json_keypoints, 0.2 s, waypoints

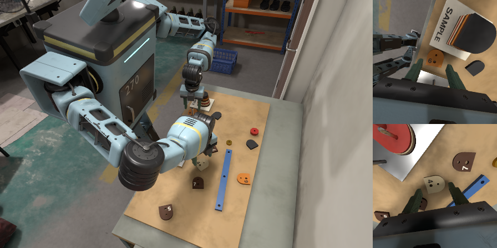R 385 -95 61, 0 0 -100, 57 82 0, 66. L 239 186 60, 0 0 -100, 98 17 0, 58. Base. Camera 546 -603 840, -27 62 -73, 93 37 -4
{"right": {"points": [385.1, -95.0, 181.0, 360.7, -129.9, 60.9, 409.8, -59.7, 61.1]}, "left": {"points": [239.3, 186.2, 179.7, 277.1, 192.9, 59.6, 200.5, 179.4, 59.9]}, "base": [0.0, 0.0, 0.000]}

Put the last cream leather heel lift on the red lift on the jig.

{"right": {"points": [385.2, -94.7, 178.1, 360.9, -129.5, 58.0, 410.2, -59.5, 58.3]}, "left": {"points": [239.4, 186.7, 179.9, 277.0, 193.4, 59.7, 200.5, 179.8, 60.1]}, "base": [-0.3, 0.0, 0.000]}
